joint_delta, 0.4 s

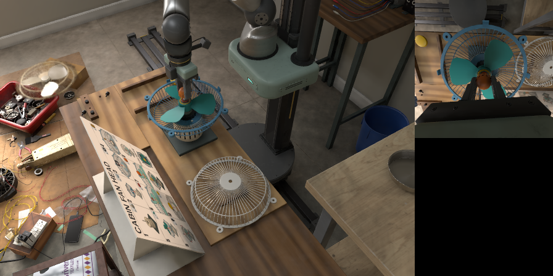R joints 27 39 76 108 -41 67 -126, 451 213 1034, 0 -1 -100, -16 99 -1, 31. Torso joints 531. Base. Camera 744 1024 1797, -27 -60 -76, -89 45 -4

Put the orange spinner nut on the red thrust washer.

R492508487505490488506469 B500500500
